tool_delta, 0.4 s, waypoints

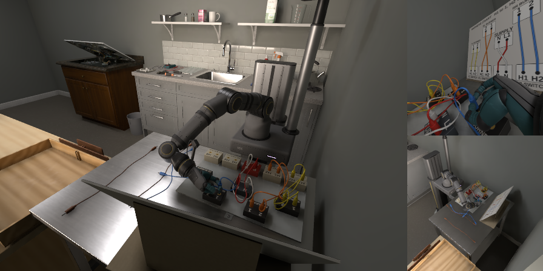R 65 464 487, 90 43 4, 4 0 -100, 2, tips 15 28 90, 17 47 92, 6 38 52. Base. Camera 621, 1 49 87, 100 -1 0

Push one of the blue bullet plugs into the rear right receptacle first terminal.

R490500502500502500498t501506498i501494497m500499500 B500500500
